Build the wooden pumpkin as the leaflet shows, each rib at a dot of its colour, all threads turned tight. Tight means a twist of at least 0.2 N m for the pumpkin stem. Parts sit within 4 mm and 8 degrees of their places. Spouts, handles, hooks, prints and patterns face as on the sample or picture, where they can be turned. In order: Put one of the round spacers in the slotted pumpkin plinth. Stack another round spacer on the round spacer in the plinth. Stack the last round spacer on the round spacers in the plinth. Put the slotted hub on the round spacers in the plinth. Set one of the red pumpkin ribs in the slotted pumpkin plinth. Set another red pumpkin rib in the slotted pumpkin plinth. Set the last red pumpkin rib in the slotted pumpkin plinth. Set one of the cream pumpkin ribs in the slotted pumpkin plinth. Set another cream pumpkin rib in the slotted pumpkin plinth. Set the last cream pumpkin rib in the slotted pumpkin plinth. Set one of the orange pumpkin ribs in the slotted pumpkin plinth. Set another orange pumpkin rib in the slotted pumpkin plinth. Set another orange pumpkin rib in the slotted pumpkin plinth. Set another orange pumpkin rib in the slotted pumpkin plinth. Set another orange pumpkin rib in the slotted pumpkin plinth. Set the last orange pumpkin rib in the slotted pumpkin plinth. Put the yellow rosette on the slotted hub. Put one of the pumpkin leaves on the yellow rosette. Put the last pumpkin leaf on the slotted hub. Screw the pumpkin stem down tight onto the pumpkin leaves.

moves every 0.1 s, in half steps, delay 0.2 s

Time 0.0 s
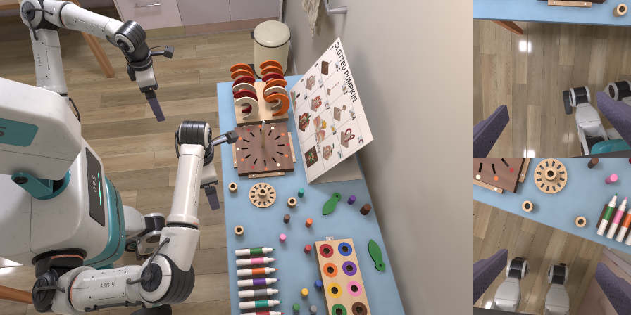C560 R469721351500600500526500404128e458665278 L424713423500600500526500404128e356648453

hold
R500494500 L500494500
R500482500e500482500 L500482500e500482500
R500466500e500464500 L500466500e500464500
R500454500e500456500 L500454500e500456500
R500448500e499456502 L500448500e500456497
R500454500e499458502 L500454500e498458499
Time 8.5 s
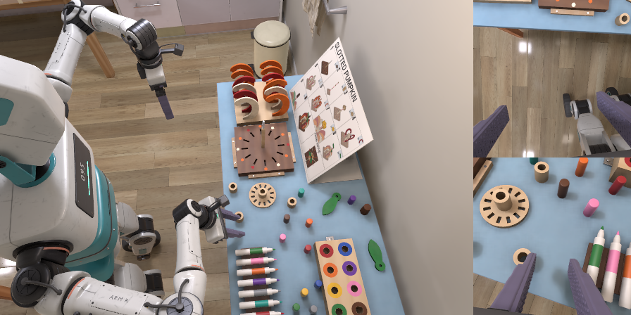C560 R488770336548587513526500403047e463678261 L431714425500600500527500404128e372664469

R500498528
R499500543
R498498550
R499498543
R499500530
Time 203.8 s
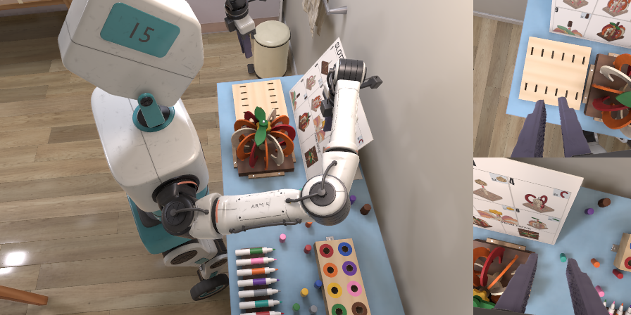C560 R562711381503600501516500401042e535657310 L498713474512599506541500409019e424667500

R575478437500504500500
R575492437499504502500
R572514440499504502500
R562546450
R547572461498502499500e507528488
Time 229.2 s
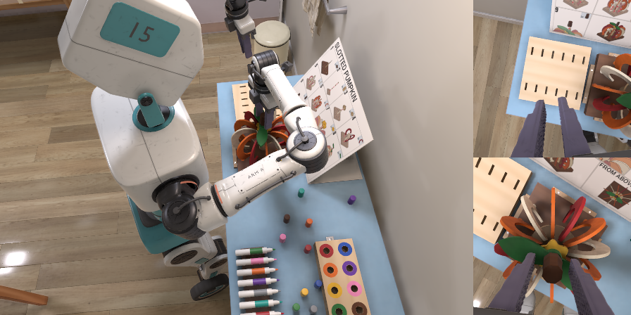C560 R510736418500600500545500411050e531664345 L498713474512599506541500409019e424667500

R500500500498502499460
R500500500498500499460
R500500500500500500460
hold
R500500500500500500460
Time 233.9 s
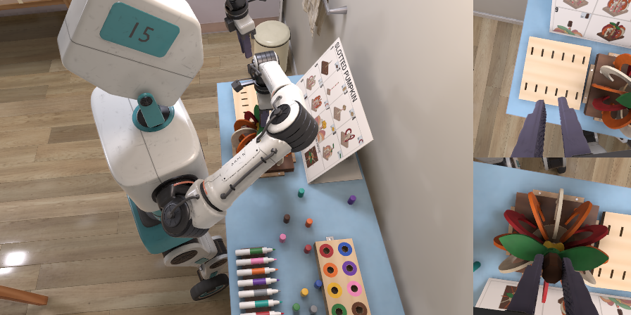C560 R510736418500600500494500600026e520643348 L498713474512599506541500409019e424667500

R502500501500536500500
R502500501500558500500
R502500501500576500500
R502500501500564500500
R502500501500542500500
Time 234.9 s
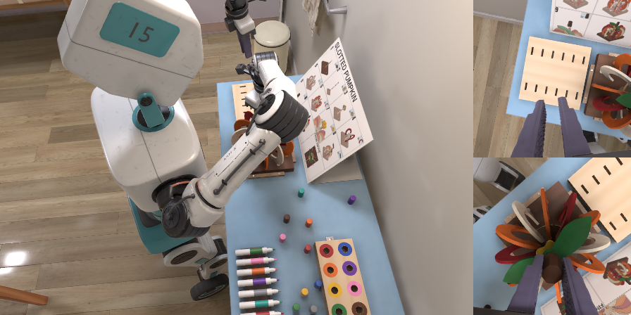C560 R510736418500600500570500571026e515637350 L498712474512599506541500409019e424667500

R500500500500546500500
R502500501500532500500
hold
hold
R502500501500498500524
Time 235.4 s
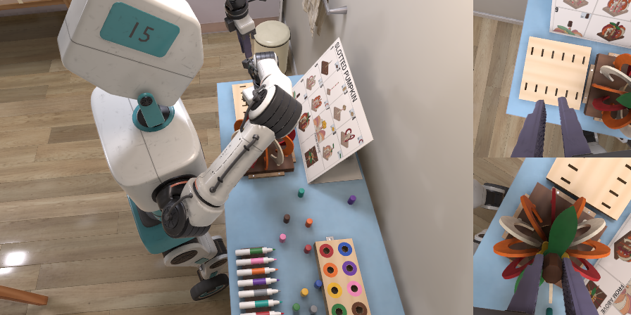C560 R510736418500600500589500545026e512634351 L498712474512599506541500409019e424667500

hold
R500500500
hold
hold
hold
hold
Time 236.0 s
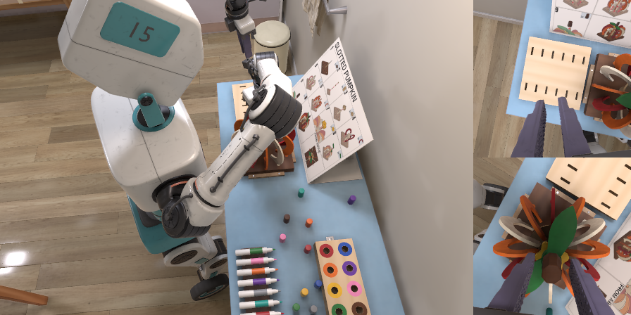C560 R510736418500600501589500545050e512634351 L498713474512599506541500409019e424667500

hold
R500500500500476500500
R500500500500446500500
R500500500500422500500
R500500500500408500500
R500500500500402500500
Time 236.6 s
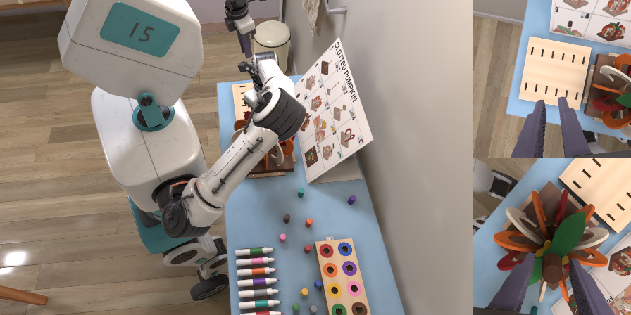C560 R510736418500600501573500568050e514636350 L498713474512599506541500409019e424667500

R500500500500400500500e519522495
R500500500500400500500
R500500500500400500500
R500500500500400500500
R502500501501400498500
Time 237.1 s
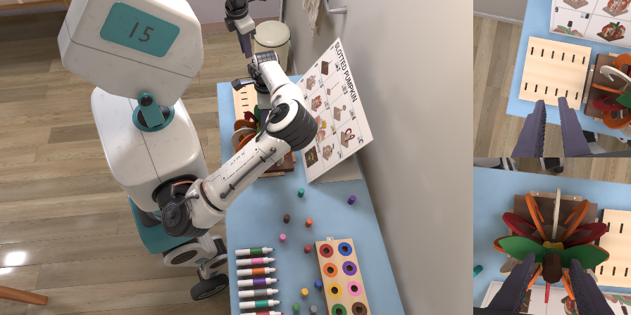C560 R510736418499600500487500599050e520642348 L498713474512599506541500409019e424667500

R500500500501400498500
R500502500500400500500
R500502500500400500500
R500500500500400500500
R500500500500400500500e508516496
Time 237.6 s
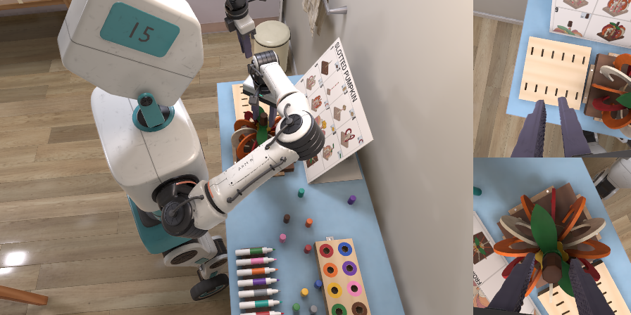C560 R510736418500600500411500546050e525650346 L498713474512599506541500409019e424667500

R500500500500400500500
R500500500500400500500
R500500500500400500500
R500500500500400500500
R500500500500400500500
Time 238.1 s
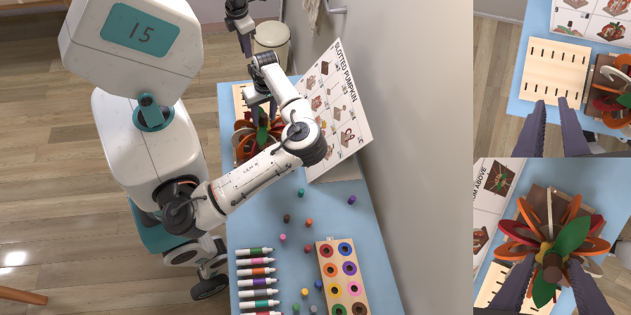C560 R510736418500600500412500453050e528656346 L498713474512599506541500409019e424667500

R500500500498398499500
R500500500500398500500e502510504
R500500500500400500500
R500500500500404500500
R500500500500416500500
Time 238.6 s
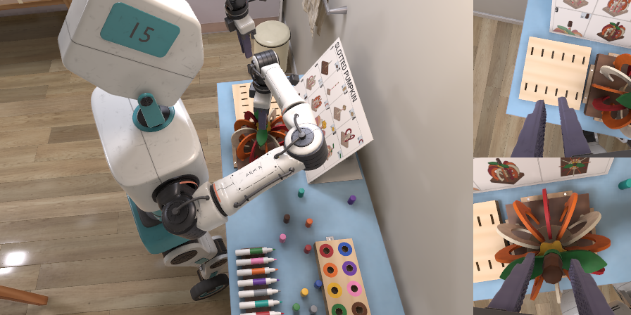C560 R511736418500600500489500401050e530661346 L498713474512599506541500409019e424667500

R500500500500436500500
R498500499500464500500
hold
hold
R500500500500502500460
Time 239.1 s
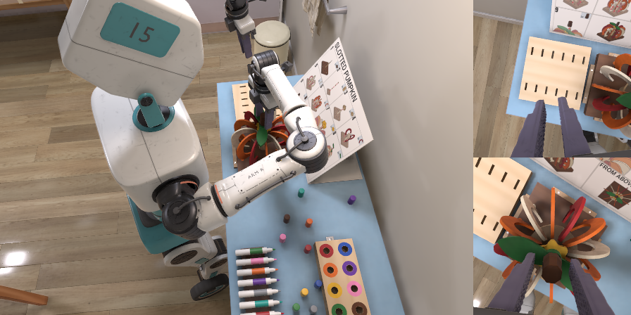C560 R510736418500600500546500411050e531664346 L498713474512599506541500409019e424667500

R500500500500500500460
R500500500500500500460
R502500501500500500460
R500500500500500500490
R500500500500500500490
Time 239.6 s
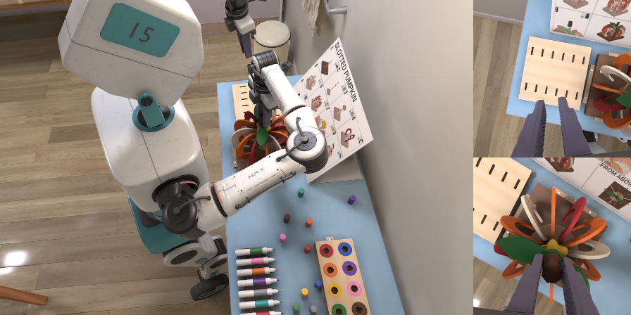C560 R510736418500600500546500411027e531664345 L498713474512599506541500409019e424667500

R500500500500500500490
hold
hold
hold
hold
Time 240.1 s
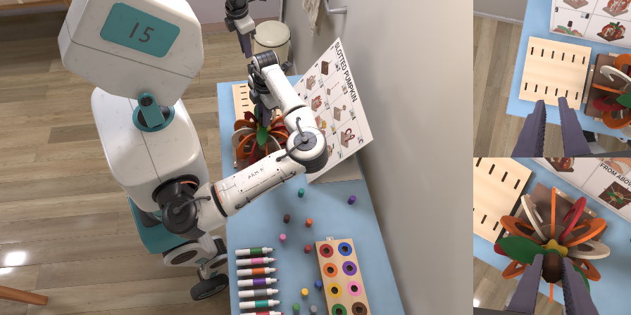C560 R510736418500600500546500411027e531664345 L498713474512599506541500409019e424667500

R500500500500524500500
R500500500500552500500
R500500500500572500500
R500500500500584500500
R500500500500592500500e493480502
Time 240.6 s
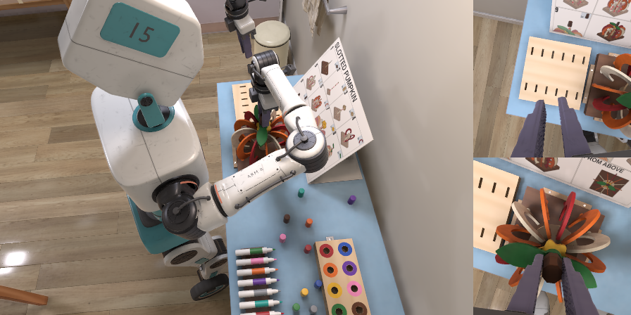C560 R510736418500600500521500402027e530663345 L498713474512599506541500409019e424667500

R500500500500588500500
R500500500500566500500
R500500500500544500500
R500500500500534500500
R500500500500530500500
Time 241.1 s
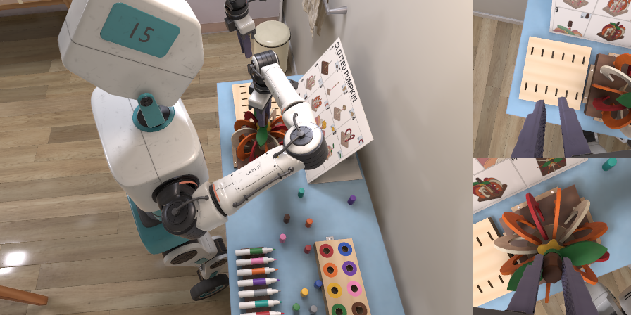C560 R510736418500600500450500414027e529659346 L498713474512599506541500409019e424667500

R500500500500530500500
R500500500500530500500
R500500500500530500500
R500500500500490500500
hold
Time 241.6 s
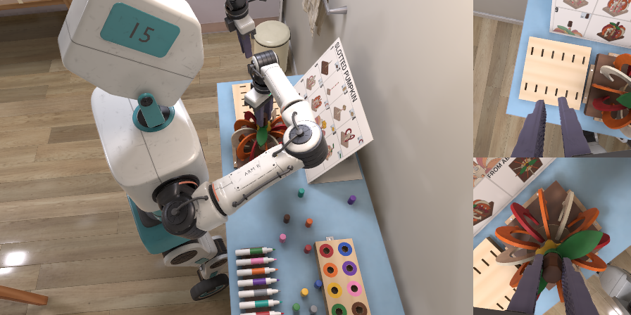C560 R510736418500600500426500432027e529658346 L498713474512599506541500409019e424667500

hold
hold
hold
R500500500500520500500
R500500500500536500500
R500500500500526500500
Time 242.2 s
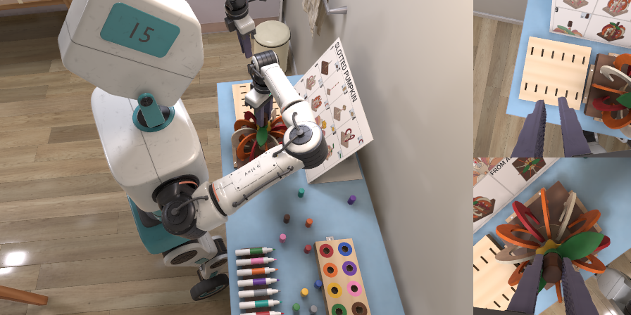C560 R510736418500600500430500429027e529658346 L498713474512599506541500409019e424667500

hold
hold
R500500500500524500500
R500500500500550500500
R500500500500570500500
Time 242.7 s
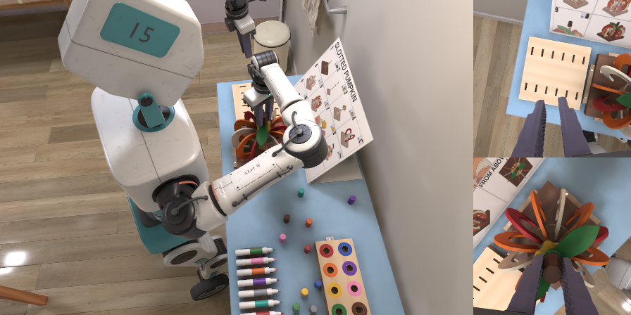C560 R510736418500600500418500442027e529658346 L498713474512599506541500409019e424667500

R500500500500586500500
R500500500500592500500e488476505
R500500500500592500500
R500500500500592500500
R500500500500594500500
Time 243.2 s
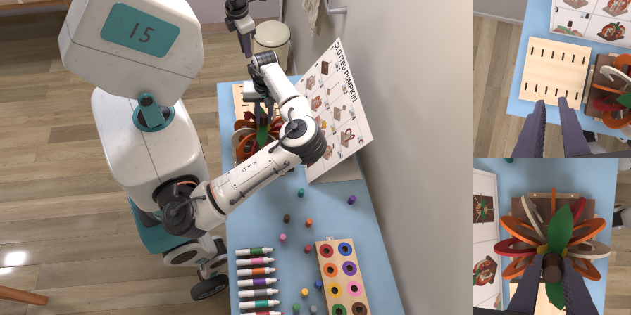C560 R510736418500600500401500514027e527654346 L498713474512599506541500409019e424667500

R500500500500594500500
R500500500500592500500
R500500500500592500500
R500500500500594500500e481472505
R500500500500594500500
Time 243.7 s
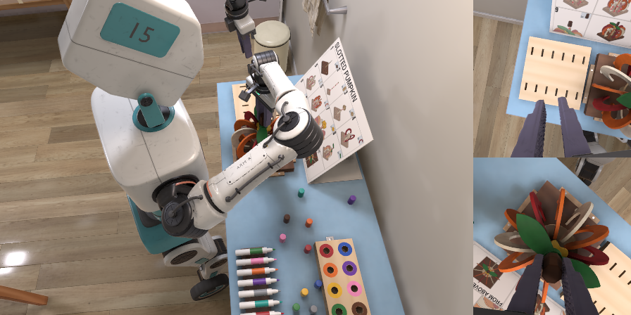C560 R510736418500600500449500586027e524648347 L498713474512599506541500409019e424667500

R500500500500592500500
R500500500500592500500
R500500500500592500500
R500500500500592500500
R500500500500590500500
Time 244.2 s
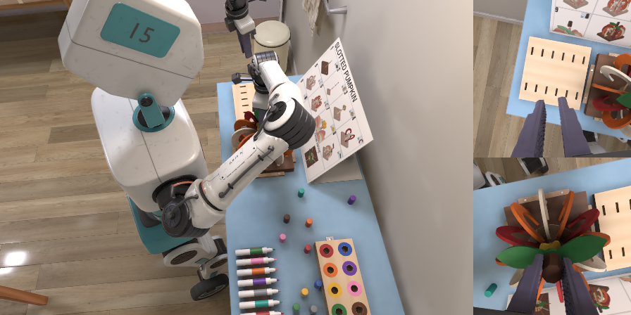C560 R510736418500600500535500594027e519642348 L498713474512599506541500409019e424667500

R500500500500578500500
R500500500500560500500
R500500500500532500500
R500500500500510500500
hold
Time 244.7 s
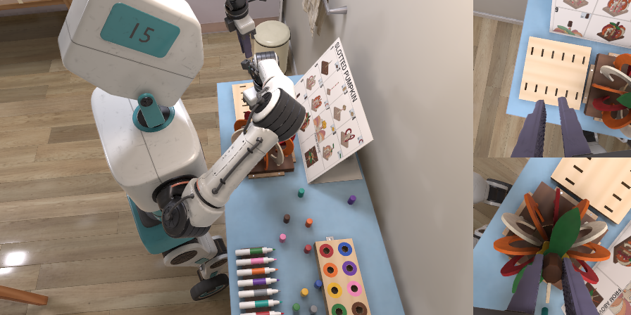C560 R510736418500600500587500549027e513636350 L498713474512599506541500409019e424667500

hold
R500500500500500500523
hold
hold
hold
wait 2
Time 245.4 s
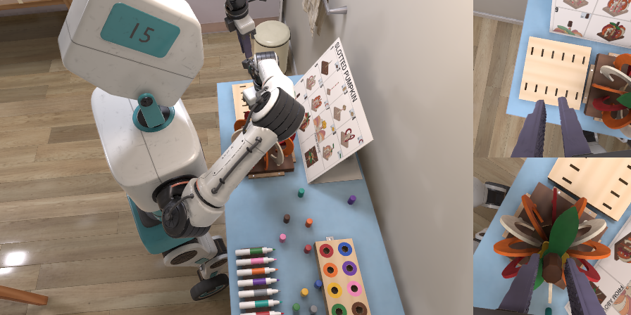C560 R510736418500600500588500547047e513636350 L498713474512599506541500409019e424667500

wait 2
R500500500500474500500
R500500500500446500500
R500500500500424500500
R500500500500408500500
R500500500500400500500
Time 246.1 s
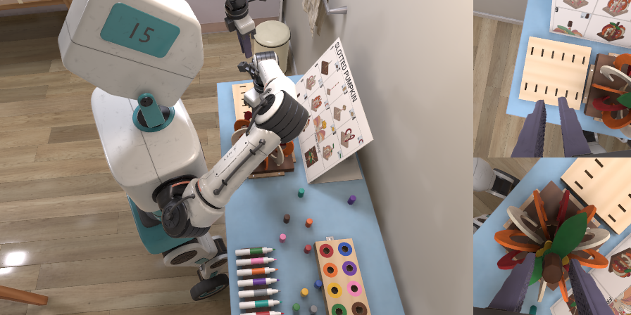C560 R510736418500600500565500576050e516638349 L498713474512599506541500409019e424667500

R500500500500400500500
R500500500500400500500
R500500500500400500500
R502500501500400500500e514520496
R500500500500400500500
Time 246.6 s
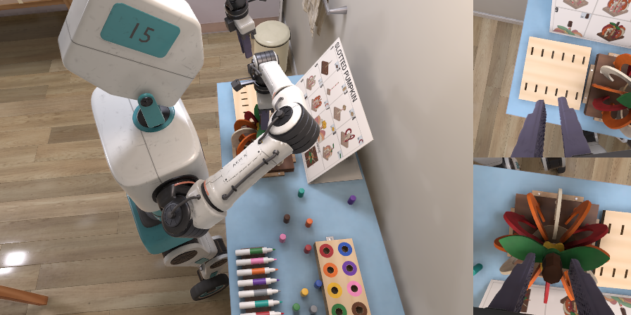C560 R510736418500600500485500599050e521645348 L498713474512599506541500409019e424667500

R500500500500400500500
R500502500502400501500
R500500500500402500500
R500500500500400500500
R499500502500400500500
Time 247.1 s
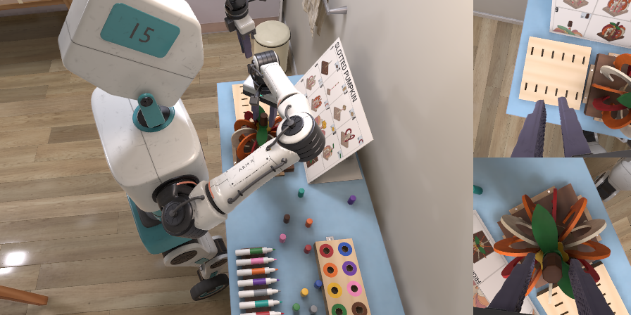C560 R511736418500600500410500544050e526651346 L498713474512599506541500409019e424667500

R500500500500400500500e507514498
R500500500500400500500
R500500500500400500500
R500502500500400500500
R500500500500404500500
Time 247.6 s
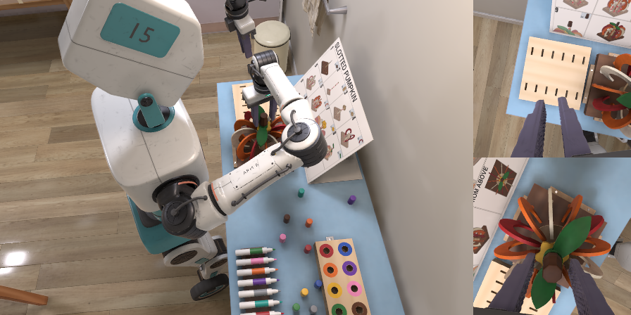C560 R510736418500600500412500452050e528656346 L498712474512599506541500409019e424667500

R498500499500418500500
R500500500500436500500
R500500500500464500500
hold
hold
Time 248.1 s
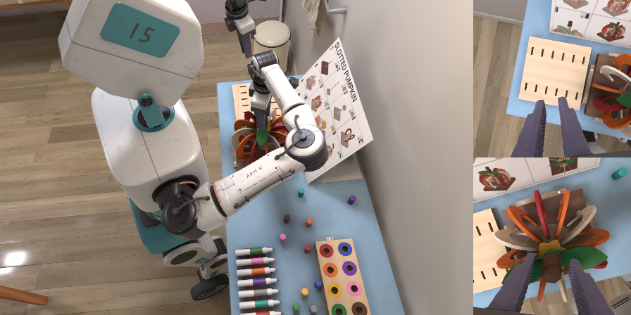C560 R510736418500600500470500405050e530661345 L498713474512599506541500409019e424667500

R500500500500500500460
R500500500500500500460
R500500500500500500460
hold
hold
R500500500500500500469
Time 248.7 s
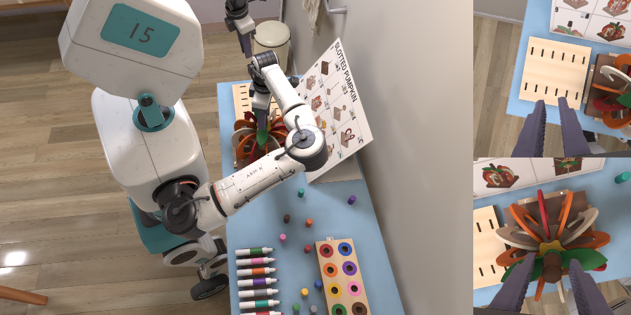C560 R510736418500600500472500404041e530662345 L498713474512599506541500409019e424667500

hold
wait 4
R500500500500524500500
R500500500500550500500e496488502
R500500500500570500500
R500500500500584500500
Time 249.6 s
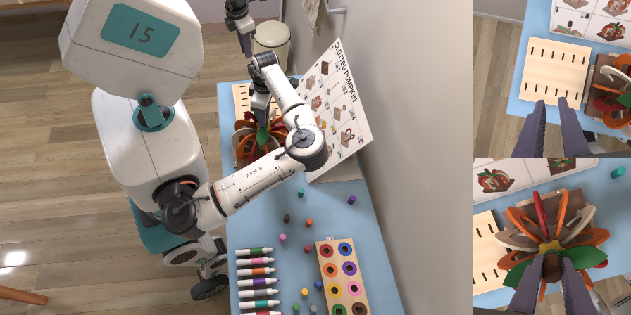C560 R510736418500600500459500409026e530661345 L498713474512599506541500409019e424667500

R500500500500590500500
R500500500500592500500e492478501
R500500500500592500500
R500500500500590500500
R500500500500590500500
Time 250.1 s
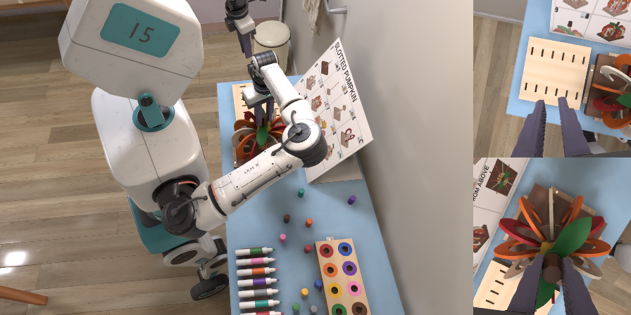C560 R510736418500600500406500467026e528657346 L498713474512599506541500409019e424667500

R500500500500592500500
R500500500500592500500
R500500500500592500500e487476503
R500500500500592500500
R500500500500590500500
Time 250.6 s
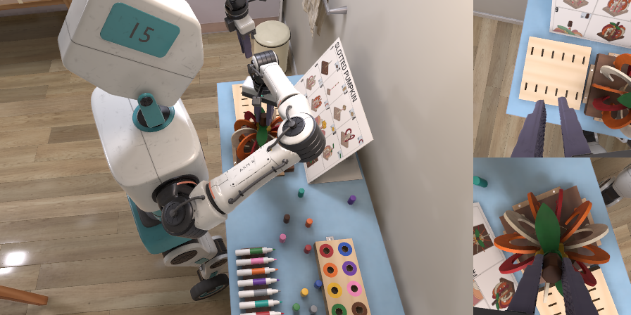C560 R510736418500600500414500552026e526652346 L498713474512599506541500409019e424667500

R500500500500590500500
R500500500500592500500
R500500500500592500500
R500500500500592500500
R500500500500592500500e478472505
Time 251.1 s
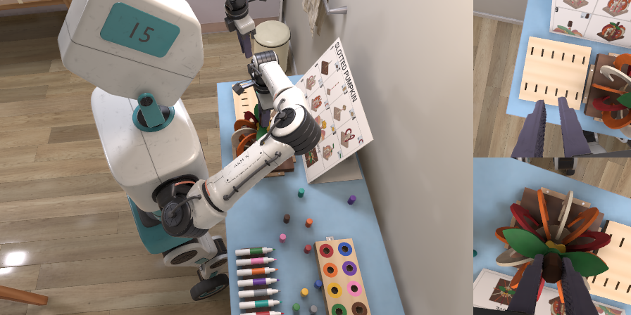C560 R510736418500600500485500599026e522646347 L498713474512599506541500409019e424667500

R500500500500592500500
R500500500501592498500
R500500500500480500500
hold
hold
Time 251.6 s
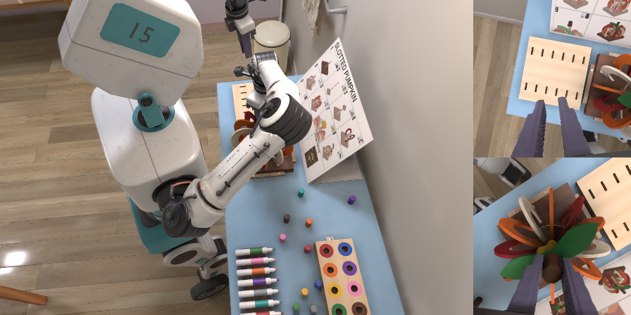C560 R510736418500600500556500583026e517639349 L498713474512599506541500409019e424667500

hold
hold
R502500501500510500500
R502500501500520500500
R500500500500516500500
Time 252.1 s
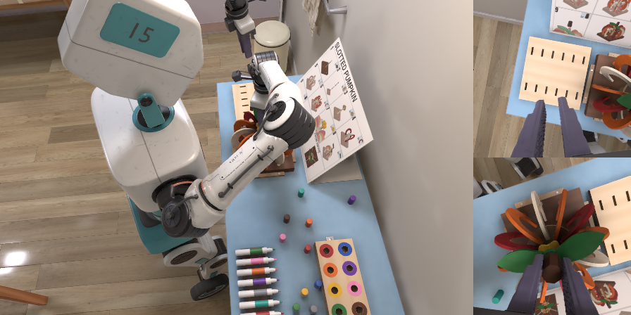C560 R510736418499600500537501593026e519641348 L498712474512599506541500409019e424667500

R500500500500508500500
hold
hold
hold
R500500500500504500516
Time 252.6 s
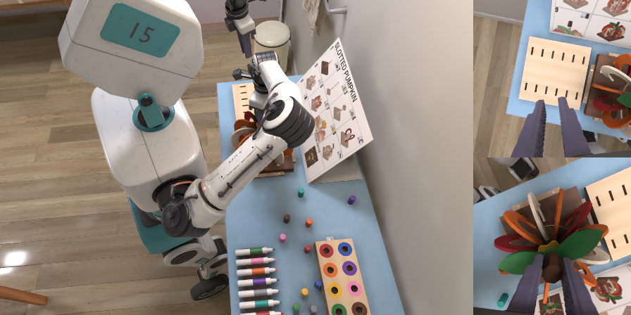C560 R510736418499600500544501590026e518641349 L498713474512599506541500409019e424667500

hold
hold
hold
hold
hold
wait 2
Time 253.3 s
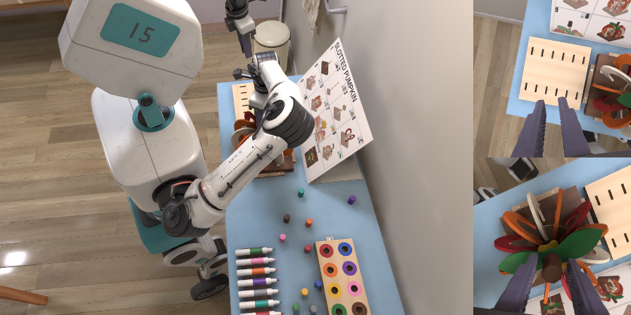C560 R510736418499600500546501589042e518641349 L498713474512599506541500409019e424667500

R500500500500500500460
R500500500500500500460
R500500500500500500460
R500500500500500500468
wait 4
R500500500500478500500
R500500500500452500500
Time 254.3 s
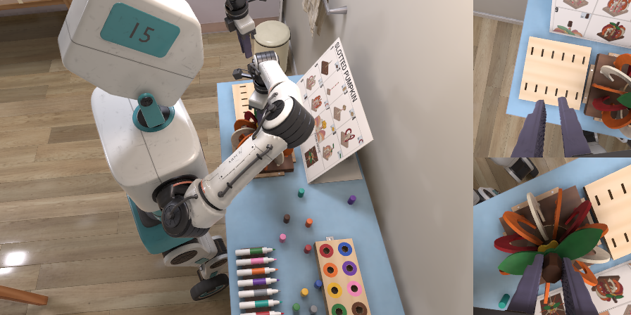C560 R510736418499600500546501589026e518641349 L498713474512599506541500409019e424667500

R500500500500430500500
R500500500500418500500
R500500500500412500500
R500500500500412500500
R500500500500412500500
